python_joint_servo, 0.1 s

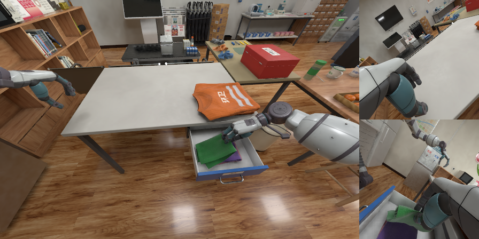R joints 43 70 -29 109 124 -62 -81, 532 -295 800, 0 36 -93, 0 93 36, 4, tips 22 44 153, 30 69 154, 7 67 155. L joints 89 85 -55 114 75 -52 20, 692 457 1012, 13 -3 -99, -97 21 -13, 53, tips 21 -21 154, 30 -95 155, 6 -95 154. Torso joints 400. Base. Head -6 49. Camera 226 -8 1348, 66 -6 -75, -10 -100 0
right.servo_j([0.756, 1.230, -0.510, 1.904, 2.172, -1.088, -1.413])
right.gripper.move(0.004)
right.move_thumb(0.022, 0.044, 0.153)
right.move_index(0.030, 0.069, 0.154)
right.move_middle(0.007, 0.067, 0.155)
left.servo_j([1.553, 1.485, -0.965, 1.991, 1.314, -0.902, 0.353])
left.gripper.move(0.053)
left.move_thumb(0.021, -0.021, 0.154)
left.move_index(0.030, -0.095, 0.155)
left.move_middle(0.006, -0.095, 0.154)
torso.move(0.400)
base.move(0.000, 0.000, 0.000)
head.move(-0.098, 0.851)

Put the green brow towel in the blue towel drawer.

right.servo_j([0.732, 1.231, -0.503, 1.863, 2.186, -1.105, -1.464])
right.gripper.move(0.000)
right.move_thumb(0.025, 0.069, 0.143)
right.move_index(0.030, 0.052, 0.147)
right.move_middle(0.007, 0.057, 0.150)
left.servo_j([1.551, 1.485, -0.966, 1.991, 1.312, -0.900, 0.354])
left.move_index(0.030, -0.095, 0.154)
torso.move(0.401)
head.move(-0.099, 0.852)
